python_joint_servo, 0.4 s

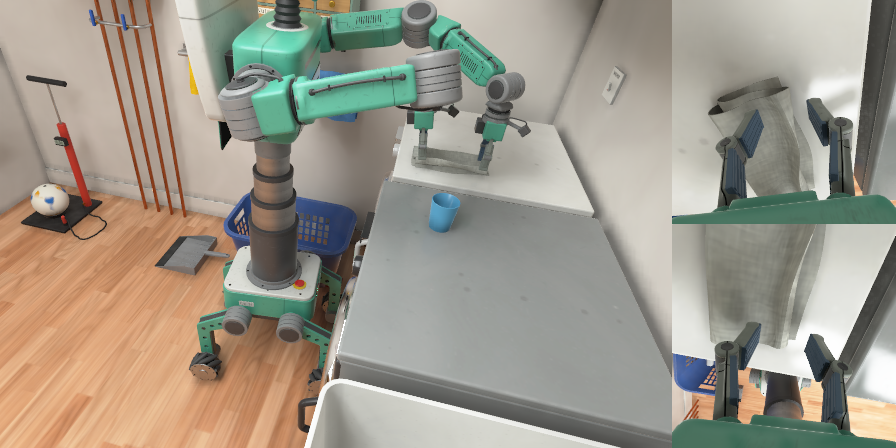R joints 106 0 73 96 -84 -73 99, 438 61 896, 15 -1 -99, -9 -100 0, 48. L joints 105 3 61 62 -63 -73 46, 612 44 893, 2 0 -100, -9 -100 0, 48. Torso joints 263. Base. Camera 256 -1084 1455, -4 80 -60, 99 10 7
right.servo_j([1.851, 0.004, 1.278, 1.669, -1.472, -1.282, 1.723])
right.gripper.move(0.048)
left.servo_j([1.834, 0.051, 1.061, 1.082, -1.104, -1.270, 0.801])
left.gripper.move(0.048)
torso.move(0.263)
base.move(0.000, 0.000, 0.000)

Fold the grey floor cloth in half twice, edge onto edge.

right.servo_j([1.831, -0.007, 1.242, 1.670, -1.498, -1.248, 1.729])
right.gripper.move(0.043)
left.servo_j([1.807, 0.043, 1.039, 1.074, -1.110, -1.235, 0.808])
left.gripper.move(0.045)
